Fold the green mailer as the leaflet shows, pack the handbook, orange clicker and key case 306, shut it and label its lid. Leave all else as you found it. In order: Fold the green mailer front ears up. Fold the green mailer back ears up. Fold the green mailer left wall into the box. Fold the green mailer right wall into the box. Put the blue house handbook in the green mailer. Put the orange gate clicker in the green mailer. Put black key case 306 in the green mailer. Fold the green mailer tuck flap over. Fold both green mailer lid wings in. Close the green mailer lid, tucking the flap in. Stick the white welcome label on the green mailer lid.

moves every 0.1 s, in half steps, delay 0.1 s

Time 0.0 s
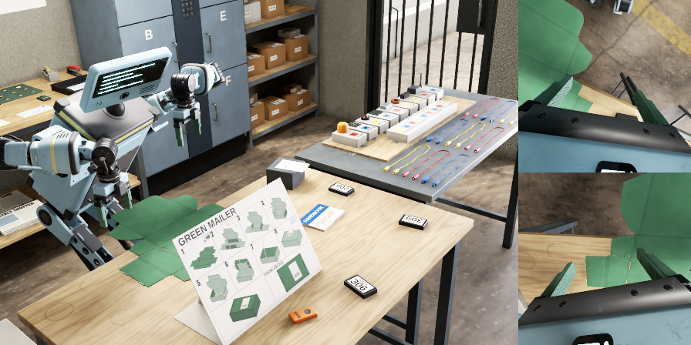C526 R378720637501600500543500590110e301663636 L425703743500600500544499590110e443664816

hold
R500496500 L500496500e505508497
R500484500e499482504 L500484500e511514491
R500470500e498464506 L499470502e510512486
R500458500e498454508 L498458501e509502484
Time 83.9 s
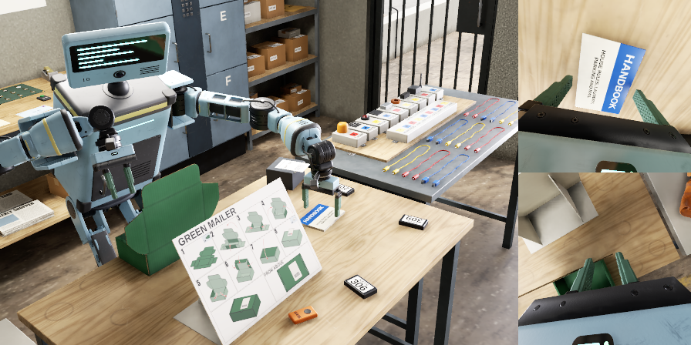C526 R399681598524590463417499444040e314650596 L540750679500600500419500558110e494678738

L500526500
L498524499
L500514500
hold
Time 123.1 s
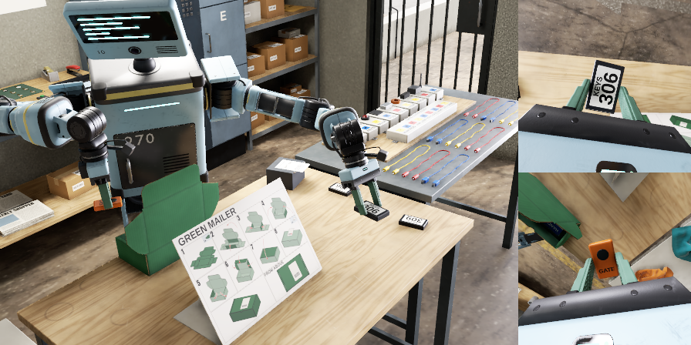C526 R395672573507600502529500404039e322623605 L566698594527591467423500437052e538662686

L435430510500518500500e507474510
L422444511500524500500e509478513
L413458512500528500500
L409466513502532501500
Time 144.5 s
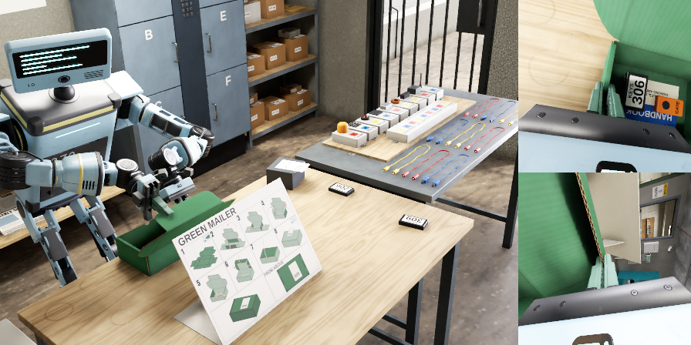C526 R426700607569531435523405478002e317666617 L431740661541582461431500428009e432709754

R449474546497500497500
R447482547495500494500
R446492549
R448500550e487492494
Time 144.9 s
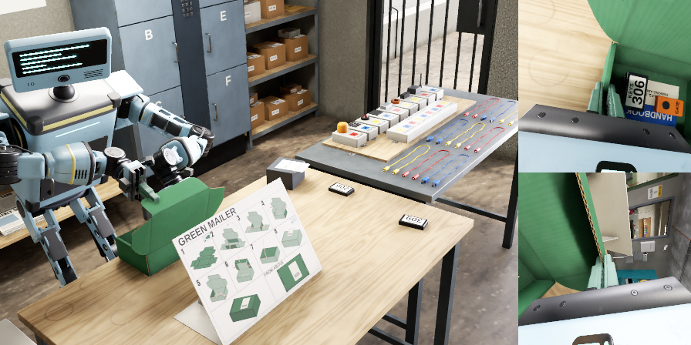C526 R415694618570528434520404480002e311662615 L431740661541582461431500428009e432708754

R463504535e492490498
R485506515501500502500
R498506501
hold
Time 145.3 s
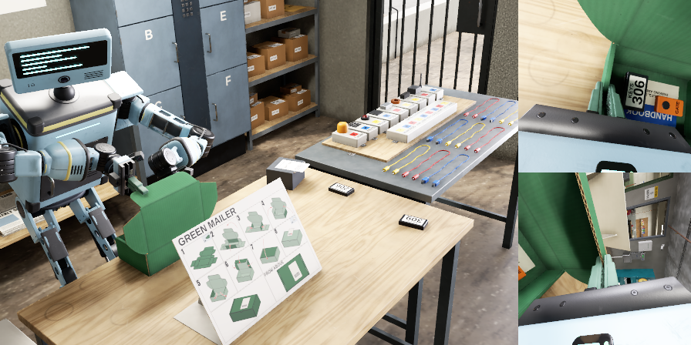C526 R407693625570527434519404481002e309661614 L431740661541582461431500428009e432709754

R502502499500500500500
hold
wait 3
R500502500500500500538 L499516502501498502511
L499514502501498502531
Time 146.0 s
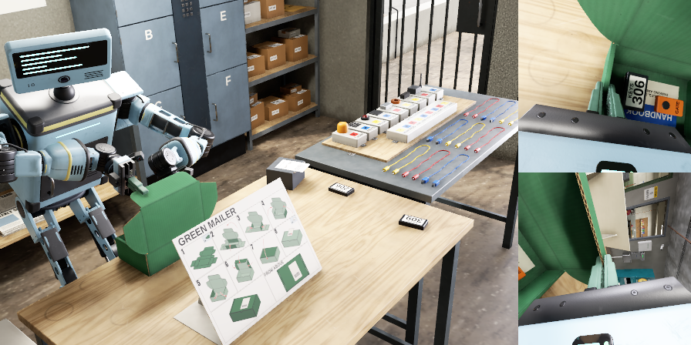C526 R407693625570526434519404481002e309661614 L431740661541582461431500428009e432709754

L502508501
R494496505501500502520 L498490501
R469490527503500503500 L483460514
R443488540507498504504 L473426528501504498500
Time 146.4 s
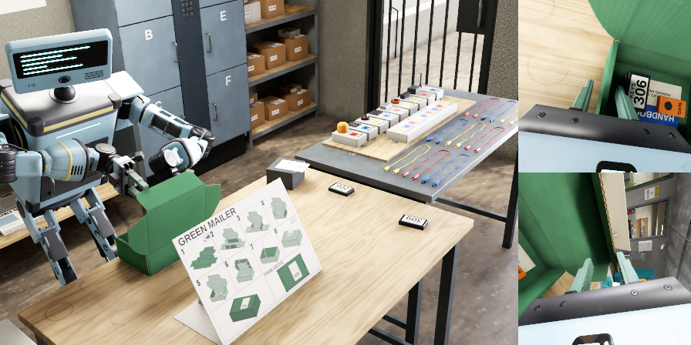C526 R407693625570527434520404481043e309661614 L431741661540583462431500427040e432709754

R427502506526490512500 L484410535504518499500
R425520458546484520504 L502410538508536502507
R430532426557480525500e343500461 L523418536512554503500e515470527
R438534420561480526503e357514476 L541428532514566502509e528444560
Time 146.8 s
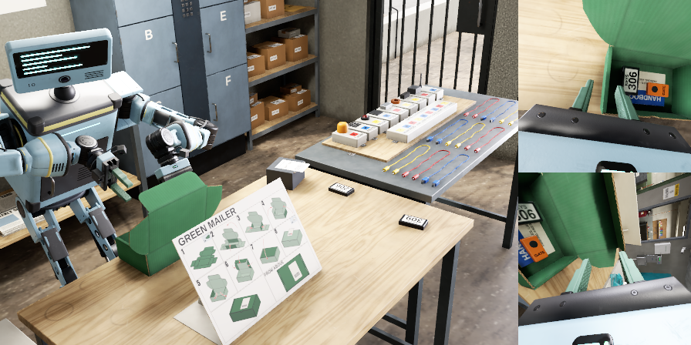C526 R392694626571545445530411466051e293660608 L428723668535584458422502437042e437701758

R458528423559482525500e402534486 L548442528512568501500e528432556
R475522428557482525500e452544492 L548444520510564503503
R495520436552482523500e501534496 L541460508508560502500
R514514446544486521500e542514500 L540470497502552501500
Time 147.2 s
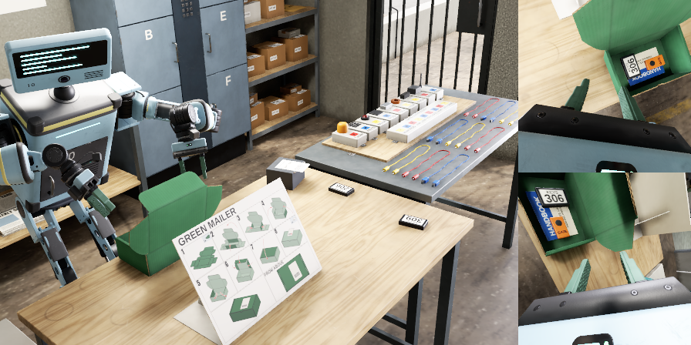C526 R383699608564575482552440439054e271665604 L437710674512589455402504482054e441691768

R525510455538488521500e568506503 L538480490500546500500
R528506462532488520504 L534484489500542500500
R525506472525492515500 L525492486500532500500
R521502477518496511500 L519496485498524499503
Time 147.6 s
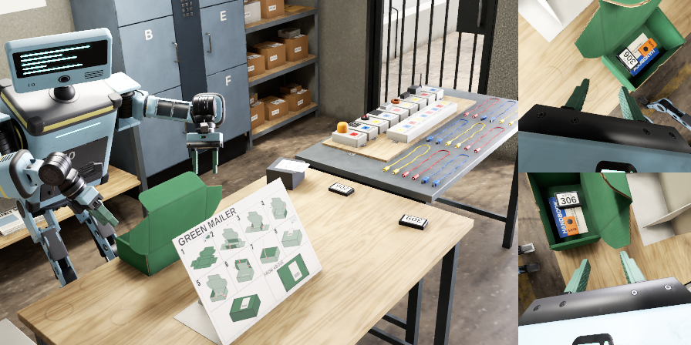C526 R387702598551585511566470431055e283668605 L446704673495589455402504518054e442687767

R519502478516496511500 L517498484498522499500
R521500479516496511500 L519498485498522499500
R523502479514496508500 L519500485498520499500
R521502479514496508500 L519500485498520501500
